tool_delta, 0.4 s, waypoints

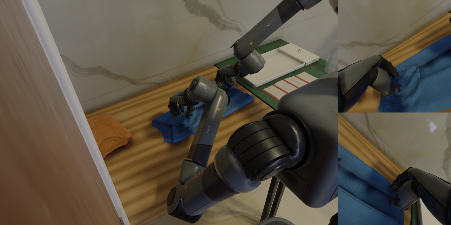R 173 721 951, -6 99 11, -55 -12 83, 23, tips 16 27 123, 25 66 125, 6 66 124, -14 67 121. L -8 707 789, -3 100 6, 65 7 -75, 21, tips 17 -28 124, 25 -65 125, 6 -66 125, -14 -65 121. Base. Camera 766, -6 66 75, 100 10 0

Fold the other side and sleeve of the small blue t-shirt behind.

R500496459513500500500t501499501i500500500r500500500 L499501467493500508500t500501500i500500500m500500500r500500500 B500500500
